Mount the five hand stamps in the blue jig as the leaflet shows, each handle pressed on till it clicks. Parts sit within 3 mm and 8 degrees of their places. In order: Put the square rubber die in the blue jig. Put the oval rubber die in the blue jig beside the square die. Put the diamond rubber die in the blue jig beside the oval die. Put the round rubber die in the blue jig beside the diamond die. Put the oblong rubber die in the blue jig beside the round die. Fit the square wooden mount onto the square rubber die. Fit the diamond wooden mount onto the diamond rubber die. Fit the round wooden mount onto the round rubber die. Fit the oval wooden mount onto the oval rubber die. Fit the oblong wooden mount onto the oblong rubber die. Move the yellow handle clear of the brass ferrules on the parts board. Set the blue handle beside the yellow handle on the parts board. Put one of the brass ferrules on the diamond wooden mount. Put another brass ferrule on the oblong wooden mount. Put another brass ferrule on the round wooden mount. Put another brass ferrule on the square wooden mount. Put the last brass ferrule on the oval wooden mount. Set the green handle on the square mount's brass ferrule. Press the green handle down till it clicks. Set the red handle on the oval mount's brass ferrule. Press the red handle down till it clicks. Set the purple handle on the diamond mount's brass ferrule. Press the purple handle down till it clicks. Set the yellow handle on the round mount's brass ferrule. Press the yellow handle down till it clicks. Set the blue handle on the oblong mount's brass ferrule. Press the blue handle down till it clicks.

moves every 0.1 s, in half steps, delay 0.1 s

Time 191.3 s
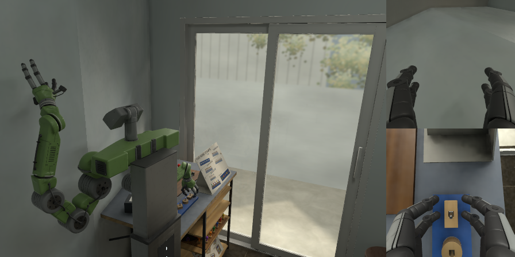C516 R502759736517592535590500457042t518471647i518529647m482530647r482470647e445711654 L342533571459432561517560578126t518574647i518426647m482426647r482574647e359651522

R498454504t500507498i500491498m500490497r500510497e504500507
R487438516502494499500t500502500i500498500m500497500r500503500
R470438534503486498500t500506499i500492498m500491498r500509498
R450456559504478499500t500499501i500502501m500503501r500497501
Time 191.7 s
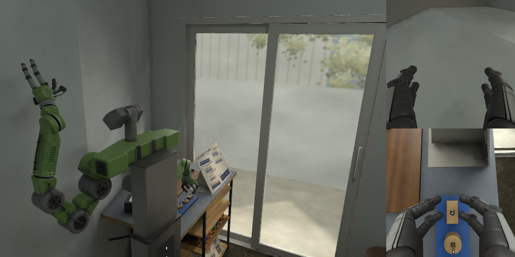C516 R501751738517592536591500458032t518475646i518524646m482523646r482477645e446711655 L342533571459432561517560578126t518574647i518426647m482426647r482574647e359651522

R434480579506470498500
R426492587506466498500
R421492590509464499500
R422490592509464499500t500499500
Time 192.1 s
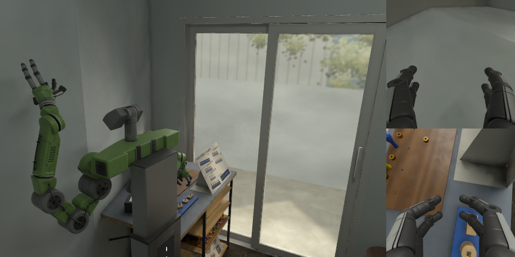C516 R487745753510590542597500477034t518475647i518525646m482525646r482475646e448709660 L342533571459432561517560578126t518574647i518426647m482426647r482574647e359651522

R422490592510464501500
R419490591510464501500
R419490591510464501500
R422490592508464502500
